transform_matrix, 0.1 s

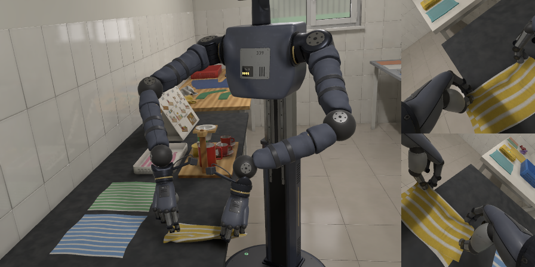R 595 -66 59, -22 -3 -98, 83 52 -20, 42, tips 15 18 124, 24 75 125, 7 75 125, -10 40 66, -21 39 60. L 556 104 39, -21 -26 -94, -93 -25 27, 0, tips 17 -43 122, 22 -57 125, 8 -54 124, -10 -43 56, -22 -42 51. Base. Camera 1423 658 706, -77 -55 -31, -56 83 -8
right matrix: -0.510 0.833 -0.216 0.595 0.856 0.517 -0.027 -0.066 0.089 -0.199 -0.976 0.059; gripper: 0.042; thumb: 0.015 0.018 0.124; index: 0.024 0.075 0.125; middle: 0.007 0.075 0.125; ring: -0.010 0.040 0.066; little: -0.021 0.039 0.060
left matrix: 0.308 -0.929 -0.206 0.556 -0.932 -0.250 -0.264 0.104 0.194 0.273 -0.942 0.039; gripper: 0.000; thumb: 0.017 -0.043 0.122; index: 0.022 -0.057 0.125; middle: 0.008 -0.054 0.124; ring: -0.010 -0.043 0.056; little: -0.022 -0.042 0.051
base: 0.000 0.000 0.000

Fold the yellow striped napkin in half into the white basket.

right matrix: -0.510 0.833 -0.217 0.605 0.856 0.515 -0.036 -0.063 0.082 -0.204 -0.976 0.057; middle: 0.007 0.074 0.125; ring: -0.010 0.040 0.065; little: -0.021 0.039 0.059
left matrix: 0.308 -0.929 -0.206 0.555 -0.931 -0.250 -0.265 0.104 0.194 0.274 -0.942 0.039; thumb: 0.019 -0.068 0.109; index: 0.020 -0.040 0.118; middle: 0.005 -0.043 0.117; little: -0.021 -0.042 0.051
